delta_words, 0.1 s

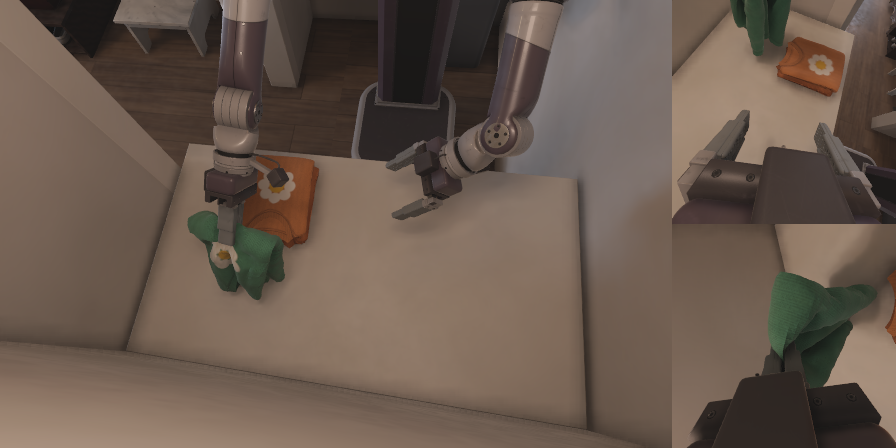R -255 677 229, -22 64 -74, 18 77 62, 9. L 50 728 330, -71 70 -5, -7 1 100, 94. Base. Camera 916, -9 94 34, 100 9 0

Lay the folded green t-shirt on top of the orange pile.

R down 4 tipnear 1 close 2 L right 0 B500500500
